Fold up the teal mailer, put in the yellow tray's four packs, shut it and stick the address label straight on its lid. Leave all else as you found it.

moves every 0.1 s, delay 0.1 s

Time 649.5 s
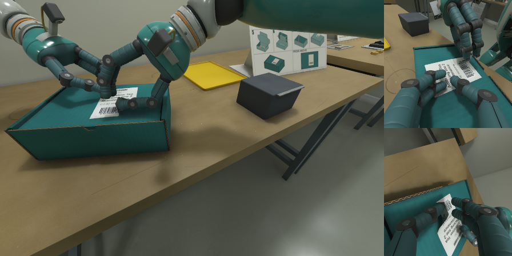C540 R466531310423558475437425519012t500484645i512514647m488514646e574495285 L451530328579555473472493404006t500512645i512489647m488490646e388485272 E500540

Rt500501500
hold
Lm500485505
R499500502
R499500503 Lm500485505
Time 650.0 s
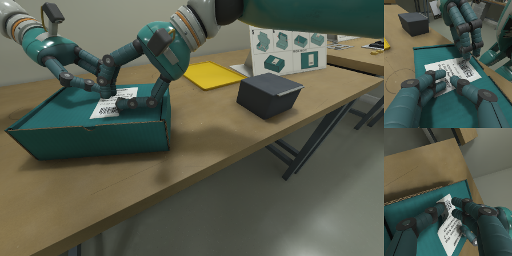C540 R466531310423558475437425519012t500485645i512514647m488514646e574495285 L451530328579555473472493404006t500512645i512489647m488490646e388485272 E500540

Lm500484505
hold
hold
R498501502506497492500t500496500i500504500m500504500 Lm500484505
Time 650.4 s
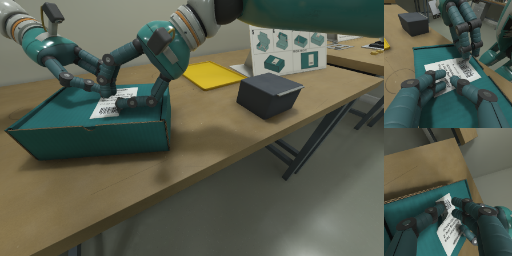C540 R466530311423558475437425519011t500485645i512514647m488514646e574495285 L451530327579555473472493404006t500512645i512489647m488490646e388485272 E500540

R496502502512494484500
R494501503517491478500 Lm500483505
R494502503519491476500
R495501503517492479500t500499500
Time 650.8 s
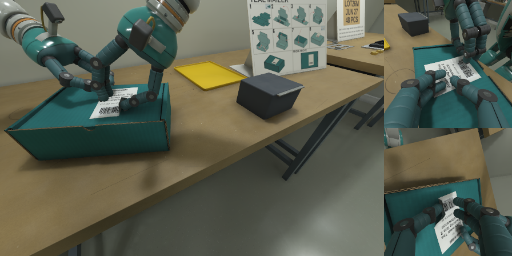C540 R465531312442579481420441498019t500481645i512517647m488517646e568485289 L451530327579555473472493404006t500512645i512489647m488489646e388485272 E500540

R496502502514494483500e475471507 Lm500483505
R498502502508496490500e485482504
Rt500504500i500495500m500496500 Le501500500
R500502502t500505500i500494500 Lm500483506
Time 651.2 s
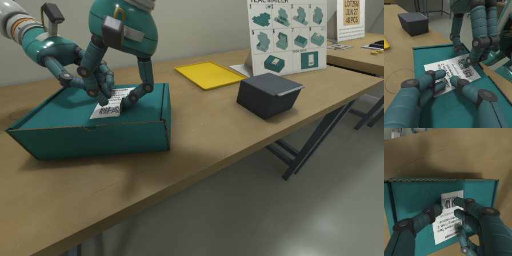C540 R465532312461592492410460483020t500481645i512518647m488518646e558473293 L451530327579554473472493404006t500512645i512489647m488489646e388485272 E500540

R500502502m500495500
R501503502t500505500i500494499m500495500 Lm500482506
R502502502t500505500i500494499m500495500
R503502502t500505500i500494500m500495500
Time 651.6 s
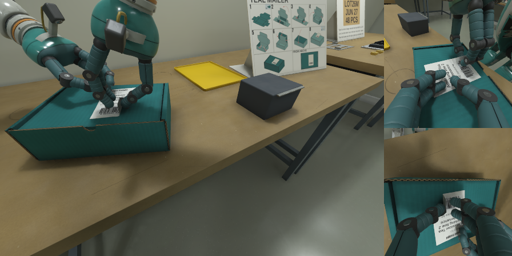C540 R465533313461592492410460483007t500487645i512511647m488512647e558473293 L451530327579555473472493404006t500512645i512489647m488489646e388484273 E500540

R503502502t500505500i500495500m500495500
R502502502t500505500i500496500m500495500 Lm500481506
R501502501t500501500i500499500m500499500
Rt500507496i500494497m500495497
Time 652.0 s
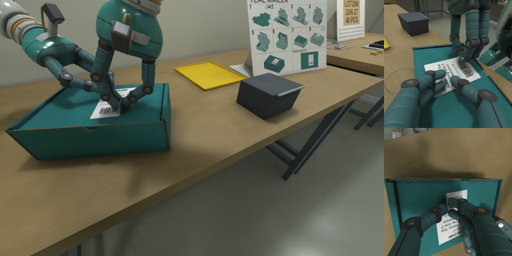C540 R466533313460591492410460483000t500492646i512506647m488507647e559474293 L451530327579555473472493404006t500512645i512489647m488489646e388484273 E500540

Rt500515491i500488493m500489494
Rt500519489i500484492m500486493
hold
Lm500480506
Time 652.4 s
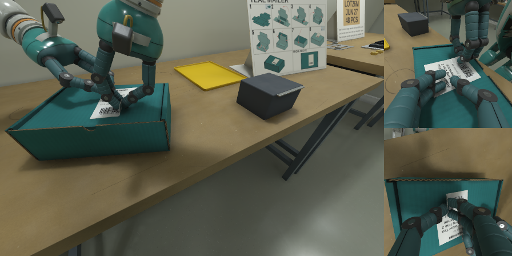C540 R466533313460591492410460483000t500493644i512505646m488505646e560474293 L451530327579555473472493404006t500512645i512489647m488489646e388484273 E500540

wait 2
R499500501500502500500
R498500500500503500500
R498501499500503500500
R498501499500503500500 Lm500479507
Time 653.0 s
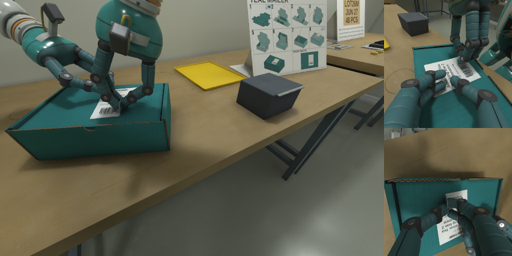C540 R466533313460591493410460485000t500493644i512505646m488506646e560474293 L451530327579555473472493404006t500512645i512489647m488489646e388484273 E500540

R497501498499503500500
R497501498499503500500
R497501497499503500500
R497501497500503500500m500485493 Lm500478506
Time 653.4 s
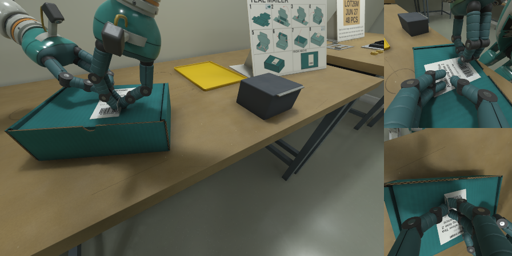C540 R466533312460592495409460490000t500493644i512504646m488506646e560473293 L451530327579555473472493404006t500512645i512489647m488490647e388484272 E500540

hold
hold
R497501496 Lm500477506
R497501495
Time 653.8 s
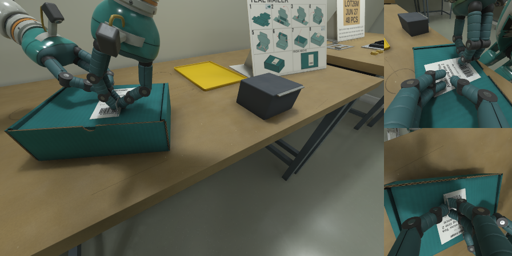C540 R465533312460592497409460492000t500493644i512504646m488506646e560473293 L451530327579555473472493404006t500512645i512489647m488490647e388484272 E500540

R497501494
R497501493
R497501491 Lm500476506
R497501491
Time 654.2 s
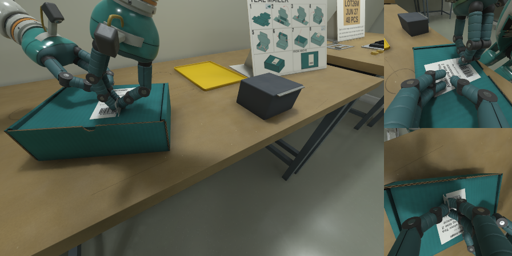C540 R465533312460592497409460492000t500493644i512504646m488507646e560473292 L451530327579555472472492404006t500512645i512489647m488490647e388484272 E500540

Lm500475506
Lm500474506
Lm500473506
hold
Lm500472506
R500502497498497500500
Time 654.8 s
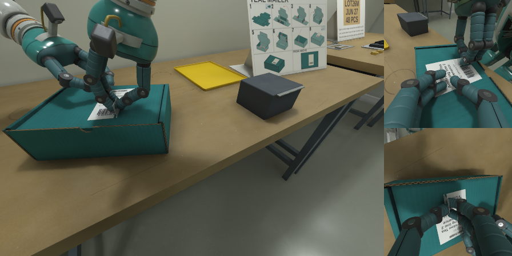C540 R465533311460592497409460492000t500493644i512504646m488506646e560473292 L451530327579554472472492404005t500512645i512489647m488491646e388484272 E500540

R502502499498495500500 L499513499m500471505
R503501500499495500500 L498507499
R503501501499495500500 L497501498499502502500m500471505
R503501501 L493498496
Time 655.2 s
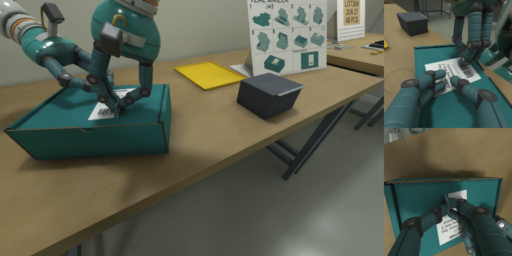C540 R466533311460592495409460488000t500493644i512505646m488506646e560474293 L451530326579555472472492404007t500512645i512489647m488488646e388484272 E500540

L489499492500501501500m500480504
L483501488m500491502
R501501501498500501500 L478504487m500501500
R501501503490501504500 L483508489m500509499
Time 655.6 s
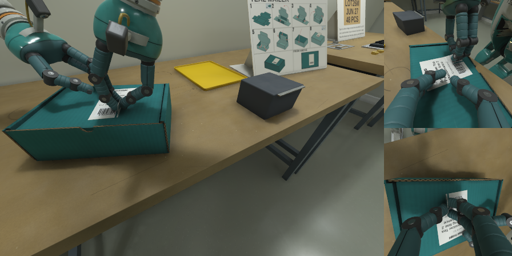C540 R466533311460592493410460486000t500493644i512505646m488505646e561474292 L447529323578556470470491405019t500512645i512489647m488464652e384482269 E500540

R503501505481502508500 L491512493m500514498
R504501507475503512500 L496515496m500518497
R504501508473504514500 L497518496m500521496
R503499508475506514500 L496518495m500524495
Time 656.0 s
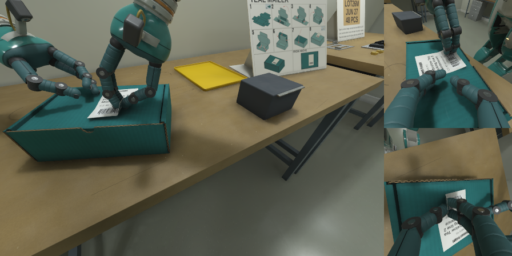C540 R467533312450583473414448499000t500493644i512505646m488506646e561481291 L443529321579555472470494405017t500512645i512489647m488468651e382483266 E500540

R503496508478507514500 Lm500526494
R503492508480509514500 L496517493m500528493
R503488508481510513500e506514495 Lm500527492
R503486509483510512500 Lm500520493
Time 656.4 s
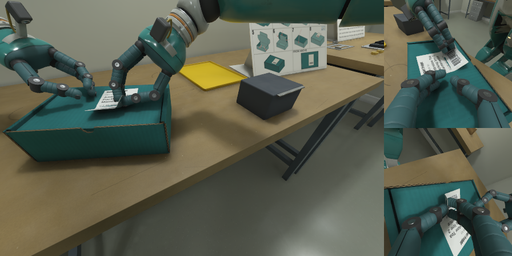C540 R468532314432558455428436527000t500493645i512504646m488505646e559492287 L443530321579554472470495405009t500512645i512489647m488484647e382483266 E500540

R503486511485509510500i500488493m500485491
R502489511486509509500 Lm500509497
R501489511487509508500t500521489i500488493m500486492 Lm500503501
R502489511490508506500 Lm500501502
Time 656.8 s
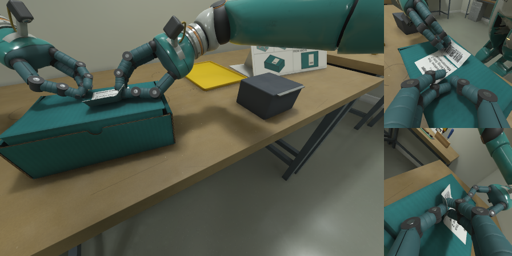C540 R468529317419536453442436551000t500490646i512502645m488505646e560497285 L443530321579554471470493405002t500512645i512489647m488498642e382483267 E500540

R502488511493507505500 L495517494498501503500m500499503
R501486509496505505500 Lm500498503
R500484507498503504500 Lm500497504
R500482506499502503500 Lm500495504
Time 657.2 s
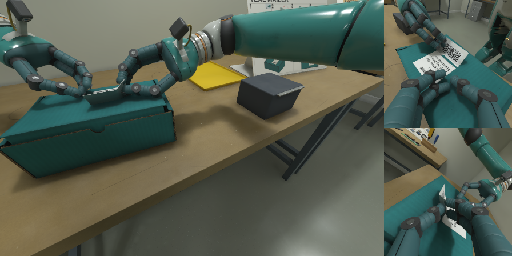C540 R468528320413526457451439562000t500488647i512502645m488503645e560500284 L443529321579554471470493405002t500512645i512489647m488497643e382483267 E500540

R500482505499502503500 Lm500493505
R501484504m500495498 Lm500492505
R500496501 Lm500491505
R499498501t500522487i500488494m500493497 Lm500489505
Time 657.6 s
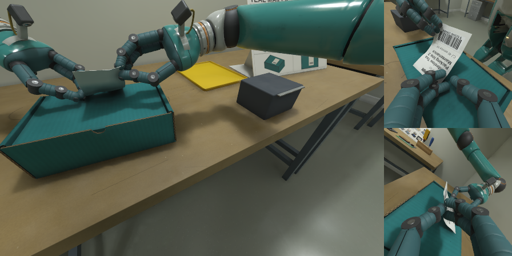C540 R468522321412523460454438564000t500489647i512502645m488499642e562499284 L442531321578555471470492405003t500512645i512489647m488496644e382483267 E500540

Lm500488506
Lm500486506
Lm500485506
L500510497m500484506
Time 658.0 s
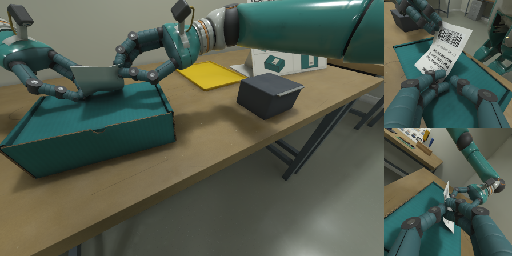C540 R468521321412523459455438564000t500490646i512502645m488499642e562499284 L442531321578555471470492405003t500512645i512489647m488495644e382483267 E500540

L497504498m500483507
R499500500502501500500t500521489m500491496 L494496499500500500500m500482507
R498500499509502499500 L491490500500499500500m500482506
R497501496516504497500 L489486499500497500500m500486503
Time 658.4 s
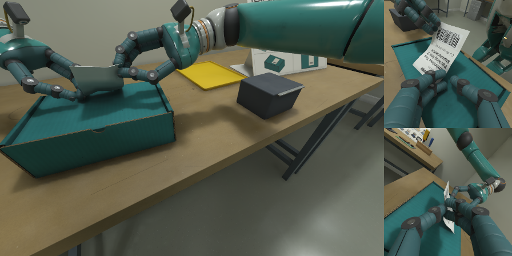C540 R468521321411523460455437564000t500490646i512502645m488499642e563499284 L440530320578555470470491405007t500512645i512489647m488488648e381483266 E500540

R496502493521505496500e527498497 L488485495500493500500m500503498e484486484
R496504492524505497500e527497497 L487488492500489500500m500510496e479485477
R497504492523504498500 L488491493500488501500m500511496
R499505492521503499500 L490495494500489501500
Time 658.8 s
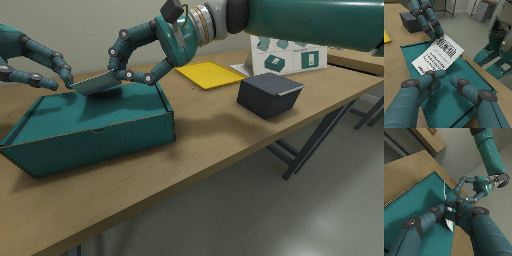C540 R466522319411537475455423546000t500490646i512502645m488499643e573499283 L435524318580555478479491403010t500512645i512488647m488482649e374477259 E500540

R501507493519502500500 L494498496500493500500
R502508492518501501500t500520489i500487493m500490495
R503509491517499501500
R503509491515498502500
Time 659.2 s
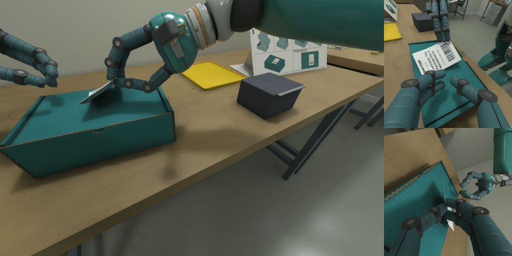C540 R466524316410543490456413522000t500490646i512502645m488499643e581500280 L433522317582556487490491401007t500512645i512489647m488488647e370474253 E500540

R502508492512498502500
R502507494509498502500 L500501500
R502504497505499501500
R501502499
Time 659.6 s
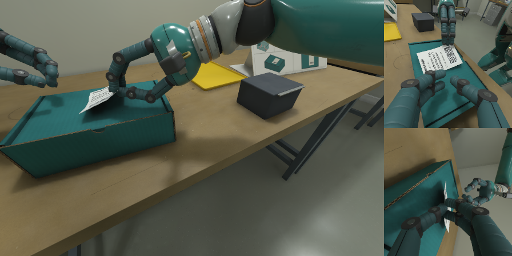C540 R467527313409542496458409504000t500490646i512502645m488499642e585503277 L433522317582556487490491401007t500512645i512489647m488488647e370474253 E500540

hold
hold
hold
Rm500489494
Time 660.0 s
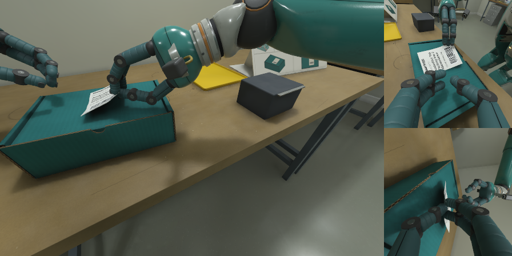C540 R468527313409541496459409503000t500490646i512502645m488499642e585503277 L433522317582556487490491401007t500512645i512489647m488488647e370474253 E500540

R500501499
hold
R500502499
hold
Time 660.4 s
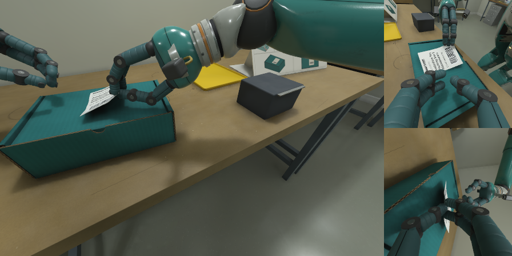C540 R468527312409541496459409503000t500490646i512502645m488499642e585504277 L433522317582556487490491401007t500512645i512489647m488488647e370474253 E500540

hold
R500502499503499498500
R500503499506499496500t500519490m500489493
R499504499508499495500e502487506
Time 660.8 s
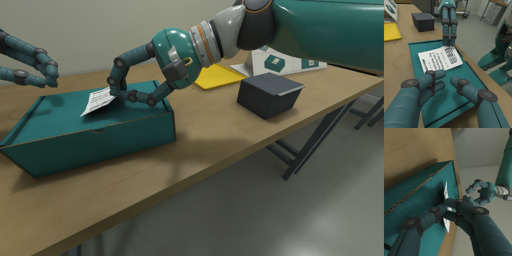C540 R468528312410542496458409501000t500490646i512502645m488499642e585503277 L433522317582556487490491401007t500512645i512489647m488488647e370474253 E500540

R499506498509499494500e501486507
R499506498509499493500
R499507497509499493500
R499505498508499494500
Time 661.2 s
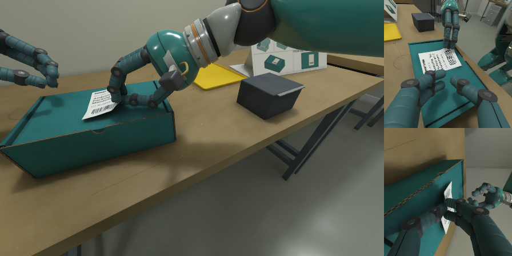C540 R467531311414550501450414489000t500490646i512502645m488499642e586498279 L433522317582556487490491401007t500512645i512489647m488488647e370475253 E500540

R500504499506499495500
hold
R500501500
hold
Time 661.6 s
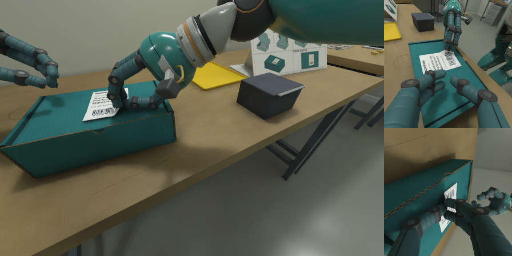C540 R467532311417556505444419481000t500490646i512502645m488499642e585495281 L433522317582556487490491401007t500512645i512489647m488488647e370475253 E500540

hold
R500500500500499500500 L508504505500504500500
R500500501500497500500 L516507509500508500500
R501500501500497500500 L523510513499511500500
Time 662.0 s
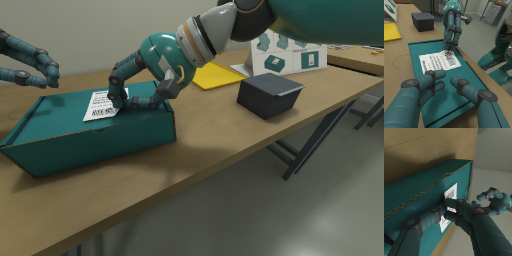C540 R467532311417556504444419480000t500490646i512502645m488499642e585495281 L434523317582556485488491401007t500512645i512489647m488488647e371475255 E500540

R501500502500498500500 L524511514500512500500
R501500501500498500500 L522510512500511500500
R500500500t500518491m500488493 L517507509500508500500
L509504505500504500500
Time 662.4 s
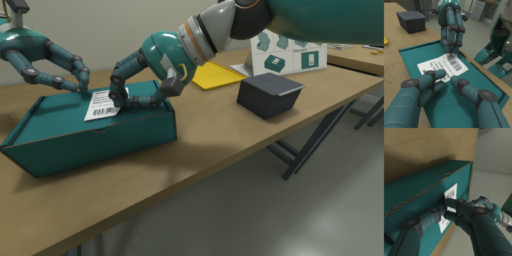C540 R468532311417556501445419479000t500490646i512502645m488499642e585496281 L443527322578556471472491405007t500512645i512489647m488488647e382481267 E500540

hold
hold
L500500500
L500502500
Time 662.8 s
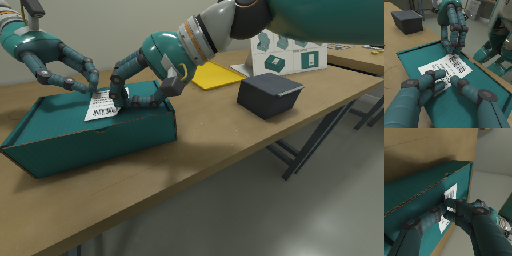C540 R468532311417556501445419478000t500490646i512502645m488499642e585496281 L445528324577556469468491406007t500512645i512489647m488488647e386483270 E500540

L501508501
L501515502500498500500
L501512501
hold
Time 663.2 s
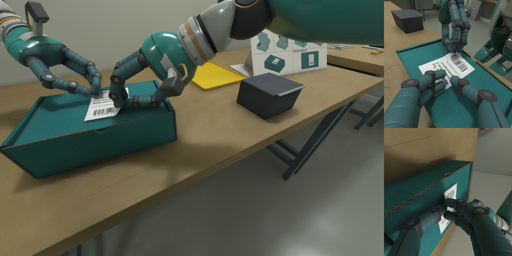C540 R468532311417556501445419478000t500490646i512502645m488499642e585496281 L446530324578555470469492405006t500512645i512489647m488490645e386484270 E500540

L500502499499500502500
L503495500m500496503
L511496503m500495503e504495505
L518499506e509498509
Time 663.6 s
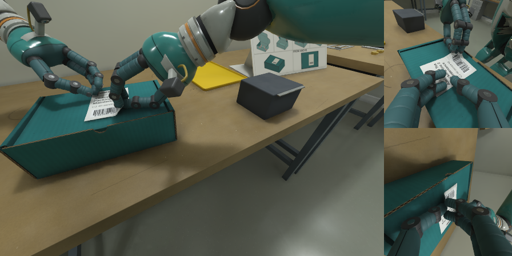C540 R468532311417556501445419478000t500490646i512502645m488499642e585496281 L447530325577556470470491405006t500512645i512489647m488490646e386484271 E500540

L514506505m500499500
L505511502m500501499
Ri500486493m500487492 L500510500
Lm500497502
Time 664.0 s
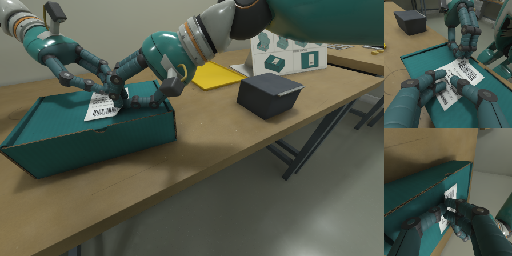C540 R468532311417556501445419478000t500490646i512502645m488499642e584496281 L452530327578556470470491405005t500512645i512489647m488491645e389484273 E500540

L500502498m500496503
L502495499m500495503
L511496503m500494503
L518500507m500496502
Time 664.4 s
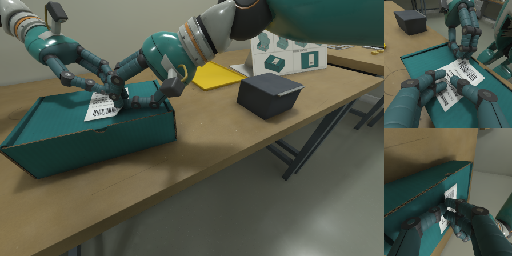C540 R468532311417556501445419478000t500490646i512502645m488499642e585496281 L453530327577556470470491405006t500512645i512489647m488490646e389484273 E500540

L514507505m500500499
L505510501m500502499
L500510499
Lm500498502
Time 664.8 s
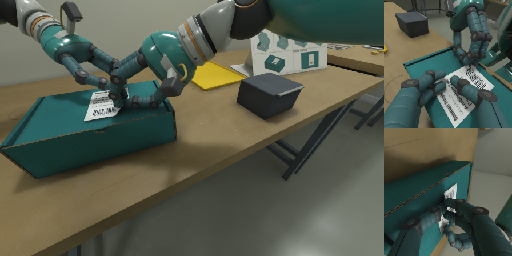C540 R468532311417556501445419478000t500490646i512502645m488499642e584496281 L458530329578556470470492405006t500512645i512489647m488490645e393485276 E500540

L499502496m500497502
L501496492m500496503
L506496485
L508500480e486497489
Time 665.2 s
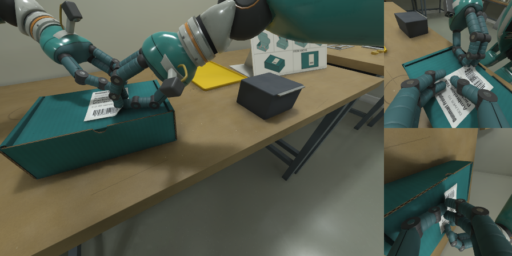C540 R468532311417556501445419478000t500490646i512502645m488499642e585496281 L458530328577556470470491405006t500512645i512489647m488489646e392484275 E500540

L506508485m500500499
Rt500513494i500489494m500490494 L502512494m500501499
R500500500t500505498i500496498m500496498 L500513498
R499499500t500499500i500501500m500501500 L499514498
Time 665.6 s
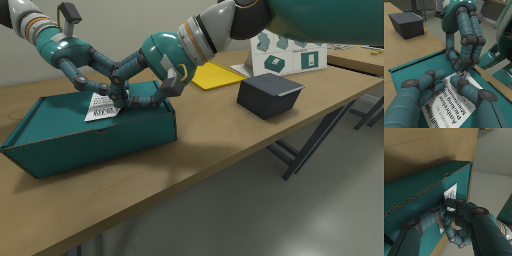C540 R468532311417556501445419478000t500490646i512502645m488499642e585496281 L461531323578556471470492405006t500512645i512489647m488489646e388485272 E500540

R498498500t500498500i500502500m500503500 L498514497
R498498500t500497500i500503500m500504501
R498497500t500496500i500504500m500505501 Lm500497503
Rt500495499i500509501m500508503 Lm500496504
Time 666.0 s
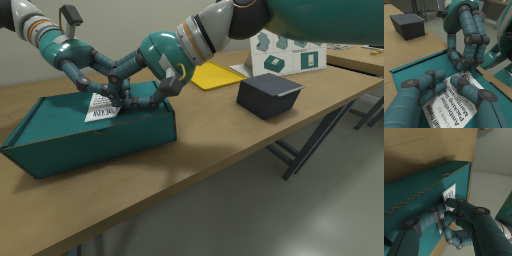C540 R467532311417556501445419478000t500487646i512504645m488501642e584496281 L461531323578555471470493405005t500512645i512489647m488491644e389485272 E500540

R500498499t500496499i500508501m500509503
R501499497i500507501m500509503 Lm500495504
R501499496t500500499 Lm500494504
R502499494m500504502 Lm500493505
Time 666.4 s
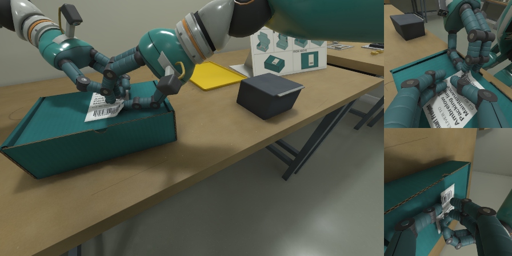C540 R467531311417556501445419478013t500481646i512512646m488510645e584495281 L461531323578555471470493405005t500512645i512489647m488491645e389485272 E500540

R502499493t500503498
R503499494t500504498 Lm500490505
R503499495t500505498m500501500 Lm500488506
R503499494t500506498 Lm500487506
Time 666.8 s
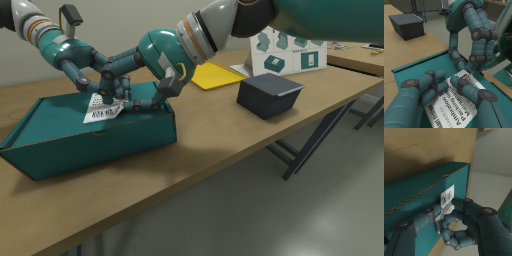C540 R467531309417556501445419478017t500480646i512514646m488514647e585495281 L462531323578555470470492405004t500512645i512489647m488494645e389485272 E500540

Rt500507498 Lm500486506
Lm500484506
Rt500507498 Lm500483506
Lm500482506
